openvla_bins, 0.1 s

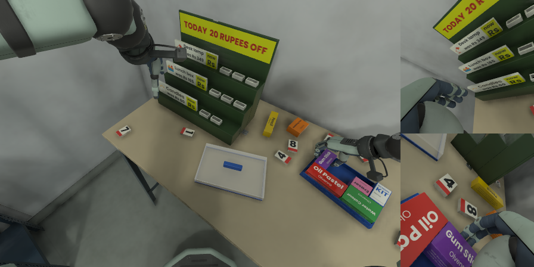R 418 84 615, 1 60 80, -64 -61 47, 37, tips 12 13 104, 20 62 105, 5 62 105, -8 35 49. L -107 -131 469, 0 62 79, 4 79 -62, 81, tips 13 10 103, 18 -89 104, 3 -89 105, -11 -90 102. Base. Camera 567, 0 -62 -79

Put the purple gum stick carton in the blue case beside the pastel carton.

128 126 125 128 128 128 119 128 127 128 128 128 128 128 128 128 128 128 128 128 128 128 128 128 128 255 128 128 128 128 128 128 128 128 128 128 128 128 128 128 128
